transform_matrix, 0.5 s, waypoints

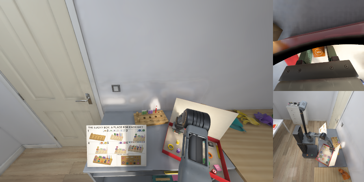R 570 -214 23, 23 -13 -97, -47 -88 0, 44. Base. Camera 30 167 808, 85 1 -53, 1 -100 0
matrix: 0.852 -0.472 0.228 0.570 -0.455 -0.882 -0.126 -0.214 0.261 0.004 -0.965 0.023; gripper: 0.044
base: 0.000 0.000 0.000

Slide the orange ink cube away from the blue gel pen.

matrix: 0.851 -0.472 0.229 0.570 -0.455 -0.882 -0.126 -0.214 0.261 0.003 -0.965 0.024; gripper: 0.034
